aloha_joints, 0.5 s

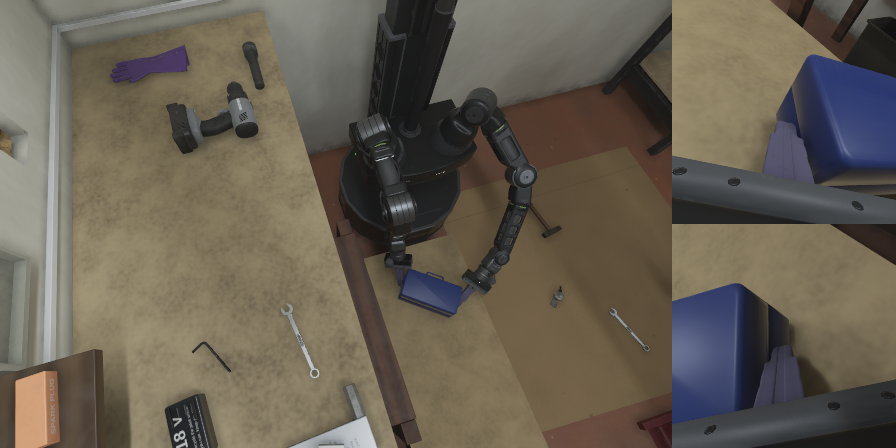R joints 1 79 -12 113 7 -49 20, 487 -170 212, 59 0 -81, -43 -85 -31, 0. L joints 42 105 42 57 2 21 74, 641 36 212, 45 -71 -55, -77 -61 16, 0. Torso joints 191. Camera 786 -540 1776, -38 10 -92, 28 96 -1
[0.733, 1.836, 0.725, 0.991, 0.033, 0.366, 1.288, 0.00, 0.019, 1.380, -0.209, 1.969, 0.114, -0.859, 0.349, 0.00, 0.191]

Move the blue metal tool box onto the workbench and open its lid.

[0.723, 1.843, 0.725, 0.994, 0.028, 0.400, 1.297, 0.00, 0.023, 1.374, -0.195, 1.962, 0.080, -0.868, 0.356, 0.00, 0.242]
